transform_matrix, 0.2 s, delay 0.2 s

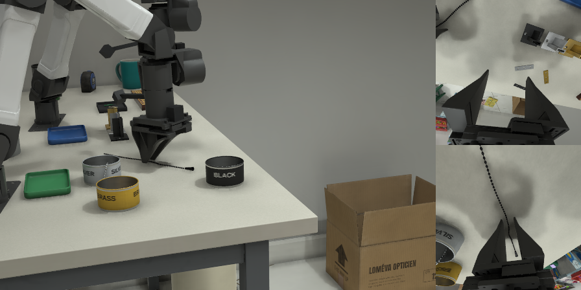R 334 -123 12, 2 1 -100, 67 74 2, 22. L 339 55 104, 4 1 -100, -24 97 0, 75. Camera 371 -1332 363, 9 96 -27, 99 -10 -3
right matrix: -0.741 0.671 0.025 0.334 0.672 0.741 0.010 -0.123 -0.012 0.024 -1.000 0.012; gripper: 0.022
left matrix: -0.971 -0.237 0.040 0.339 -0.237 0.971 0.009 0.055 -0.042 -0.001 -0.999 0.104; gripper: 0.075

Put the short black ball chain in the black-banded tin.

right matrix: -0.743 0.669 0.011 0.330 0.669 0.743 -0.009 -0.127 -0.014 0.001 -1.000 0.012; gripper: 0.001
